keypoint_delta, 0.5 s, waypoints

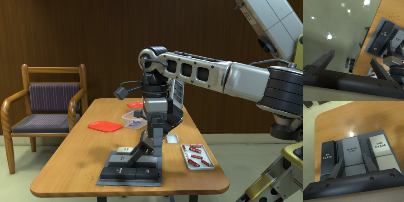R -68 406 857, -64 77 3, 5 0 100, 53. L 7 262 650, 0 100 0, -12 0 99, 110. Base. Camera 438, 0 23 97, 100 0 0

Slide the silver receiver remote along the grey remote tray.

R541500497501500512500499492 L500500500 B500500500
